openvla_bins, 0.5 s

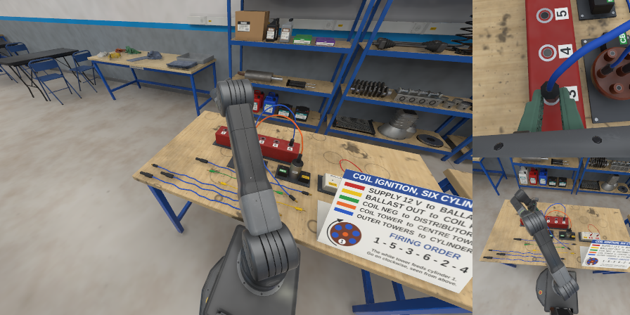R 72 -186 896, 50 74 45, -37 65 -66, 19. Base. Head 22 44. Camera 658, 0 -71 -70

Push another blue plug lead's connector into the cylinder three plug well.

129 127 130 125 135 121 0 128 128 128 128 128
